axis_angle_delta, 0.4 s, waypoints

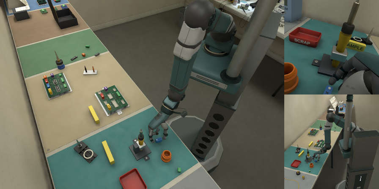R 112 482 29, -33 28 -90, 64 76 0, 27, tips 15 18 124, 15 76 125, 7 44 74. Base. Camera -47 902 849, 35 -57 -75, -85 -53 1

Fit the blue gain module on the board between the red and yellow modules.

position: 0.0 0.0 0.0; rotation: 0.01 -0.59 -0.81 0.1; gripper: 2.0; thumb: 0.0 0.5 0.0; index: 0.0 -0.6 0.0; middle: 0.0 0.0 0.0
base: 0.0 0.0 0.0
